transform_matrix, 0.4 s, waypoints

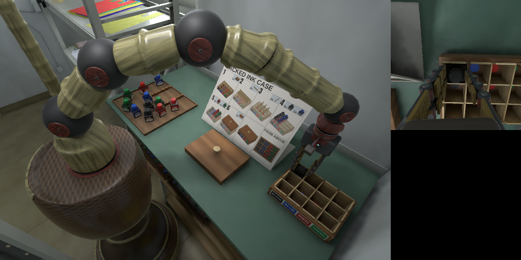R 736 -286 84, 0 -1 -100, 41 -91 1, 38. Base. Camera 231 -543 715, 23 66 -72, 94 -35 -2
matrix: 0.914 0.407 0.004 0.736 0.407 -0.914 -0.009 -0.286 0.000 0.010 -1.000 0.084; gripper: 0.038
base: 0.000 0.000 0.000

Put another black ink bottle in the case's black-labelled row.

matrix: 0.921 0.390 0.009 0.713 0.390 -0.921 -0.004 -0.277 0.007 0.007 -1.000 0.115
